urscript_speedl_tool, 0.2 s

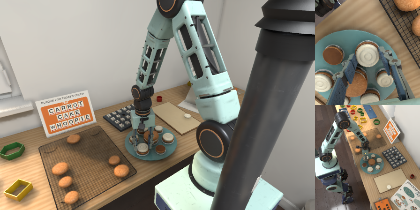R -51 597 649, -1 100 1, -96 -1 -28, 54. Base. Camera 647, 2 50 86, 100 -3 0

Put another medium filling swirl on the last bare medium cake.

speedl(in_tool([0.000, 0.000, 0.000, 0.00, 0.00, 0.00]), a=5)
rq_move(137)
set_base([0.000, 0.000, 0.00])
